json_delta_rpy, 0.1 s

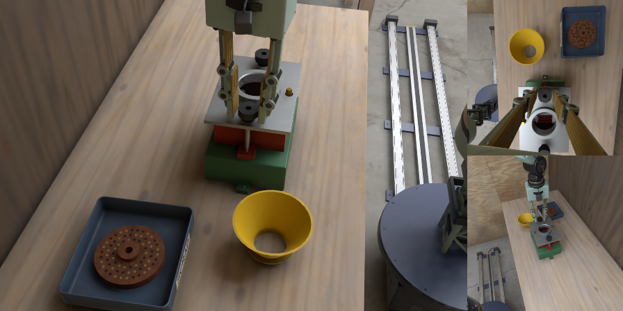R 640 364 1013, 0 0 -100, 99 -13 0, 44. Camera 543 1009 1555, 13 -69 -72, -98 -19 1

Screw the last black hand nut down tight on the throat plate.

{"arm": {"rotation": {"roll": 0.0, "pitch": 0.0, "yaw": 8.6}}}
